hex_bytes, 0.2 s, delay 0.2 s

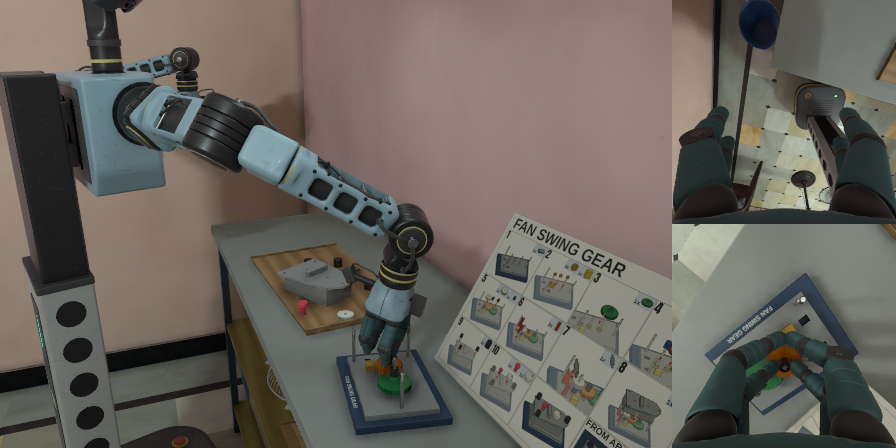R 65 484 801, -18 98 10, 48 0 88, 0, tips 19 -5 130, 19 8 130, -19 14 131, -19 -13 131. L -429 257 1628, 0 100 0, 57 0 -82, 112, tips 19 66 131, 19 -66 131, -19 -66 131, -19 66 131. Base. Camera 555, 0 31 95, 100 1 0

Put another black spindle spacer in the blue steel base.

800800800800800800CB780076581180089681280087B812800788812800800800800800800000800800800800800800800800800800800800800800800
